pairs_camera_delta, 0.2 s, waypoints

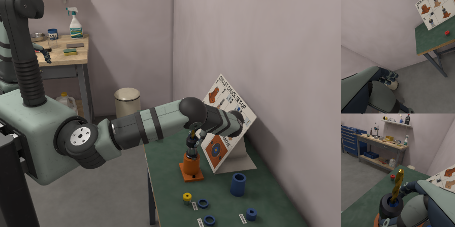R 92 105 1245, -56 77 31, -22 -50 84, 56, tips 13 5 104, 20 74 105, 6 74 105, -9 34 55. L -569 -213 1369, -1 86 51, -63 39 -67, 81, tips 13 10 103, 18 -89 104, 3 -89 105, -11 -90 102. Base. Camera 895, 1 -86 -51

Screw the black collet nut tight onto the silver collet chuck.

R: position x=+0 y=+1 z=-1 rotation rx=+0.0 ry=-9.9 rz=-5.8 grip=+1 thumb thumb_x=+0 thumb_y=+0 thumb_z=+0 index index_x=+0 index_y=+0 index_z=+0 ring ring_x=+0 ring_y=+1 ring_z=-1 | L: position x=+0 y=+0 z=+0 rotation rx=+0.0 ry=+0.0 rz=-0.1 | base forward=+0 left=+0 turn_left=+0.0
